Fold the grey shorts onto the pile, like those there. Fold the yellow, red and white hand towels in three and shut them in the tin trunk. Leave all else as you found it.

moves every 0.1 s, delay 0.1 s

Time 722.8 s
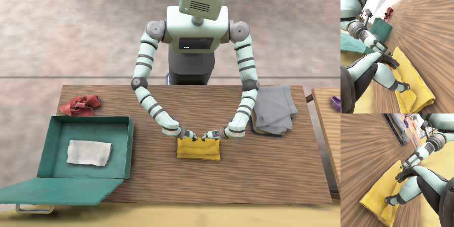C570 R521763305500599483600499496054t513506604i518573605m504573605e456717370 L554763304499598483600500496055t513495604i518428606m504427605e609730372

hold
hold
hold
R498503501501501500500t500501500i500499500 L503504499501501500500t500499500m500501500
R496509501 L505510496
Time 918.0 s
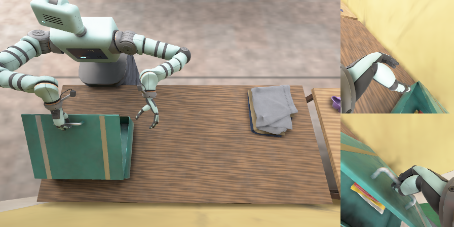C570 R381702310500600499500499400000t512541601i518543604m505541603e310665358 L467705313442535426418476552063t513498605i518423605m503422605e514713411

R498510508t505525484i498482491
R499509507
R499507505
R498505504m499493496
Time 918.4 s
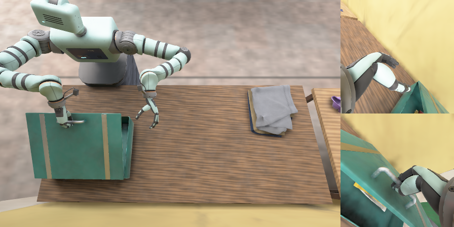C570 R381707314500600499500499400000t512541601i518543605m505541603e308666358 L467705313442535426418476552063t513498605i518423605m503422605e514713411

hold
R499500500
Rt506525484
Rt506525484
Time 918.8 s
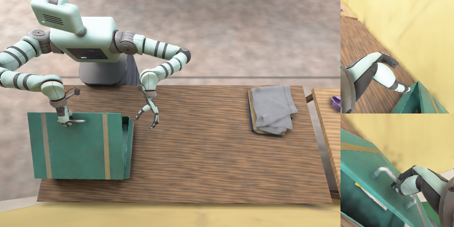C570 R381709314500600500500500400000t512542601i518543605m502539602e308667358 L467705313442535426418476552063t513498605i518423605m503422605e514713411

Ri498482490
R498501501
R498504503501501500500
R498507506
R498509507
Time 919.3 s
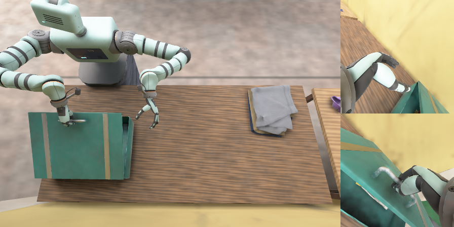C570 R381711316500600500499500400000t511542601i518542604m502539602e308667358 L467705313442535426418476552063t513498605i518423605m503422605e514713411

R498509507
R498509507
R498509507
R498509507
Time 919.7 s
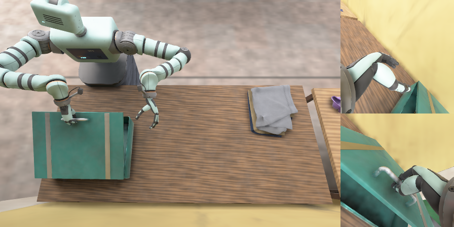C570 R381715319500600500499500400000t511542601i518542604m502539602e307668357 L467705312442535426418476552063t513498605i518423605m503422605e514713411

R498509506
R499509506t507524484
R499510506
R498510505
